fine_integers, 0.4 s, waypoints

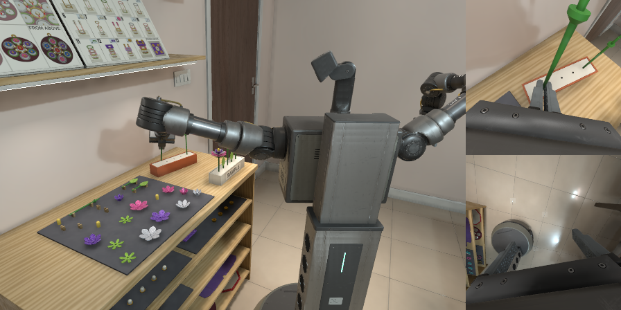R 361 -520 184, 0 0 -100, 0 -100 0, 110. L 392 696 145, 63 22 -75, 21 -97 -11, 5. Base. Camera -932 370 654, 92 -1 -38, -1 -100 1
36100,-52020,18368,-31412,4,2,11000,39233,69561,14536,-27737,-2337,-10285,464,0,0,0

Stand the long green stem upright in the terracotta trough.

36087,-52007,18368,-31413,11,3,11000,46229,65828,13356,-26517,-3767,-13532,0,-3,0,-3
